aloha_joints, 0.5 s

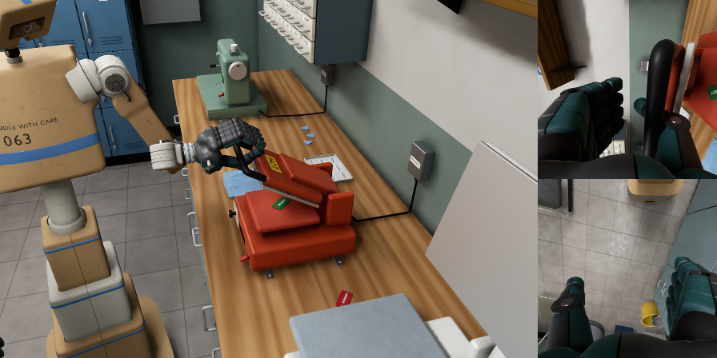R joints 55 16 61 18 -114 -81, 663 -237 215, 0 -1 -100, 0 100 -1, 156, tips 0 -96 181, 43 93 184, 14 93 184, -14 93 184, -43 93 184. L joints -5 25 134 -65 -95 55, 358 583 375, 22 98 1, 0 2 -100, 19, tips 0 26 182, 43 -18 184, 14 -18 184, -14 -18 184, -43 -18 184. Torso joints 689. Camera 1400 130 1002, -75 36 -55, 44 90 -1
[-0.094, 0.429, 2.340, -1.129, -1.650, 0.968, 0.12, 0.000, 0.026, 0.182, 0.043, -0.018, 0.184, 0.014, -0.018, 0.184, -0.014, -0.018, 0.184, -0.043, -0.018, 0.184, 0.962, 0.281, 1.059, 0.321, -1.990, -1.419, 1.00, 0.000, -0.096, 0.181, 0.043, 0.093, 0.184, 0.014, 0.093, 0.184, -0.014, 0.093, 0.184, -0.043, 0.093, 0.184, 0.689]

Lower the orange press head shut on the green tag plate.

[-0.166, 0.005, 2.227, -1.364, -1.435, 1.060, 0.02, 0.000, 0.013, 0.178, 0.043, -0.018, 0.183, 0.014, -0.018, 0.183, -0.014, -0.018, 0.183, -0.043, -0.018, 0.183, 0.964, 0.276, 1.055, 0.315, -1.989, -1.417, 1.00, 0.000, -0.096, 0.181, 0.043, 0.093, 0.184, 0.014, 0.093, 0.184, -0.014, 0.093, 0.184, -0.043, 0.093, 0.184, 0.690]
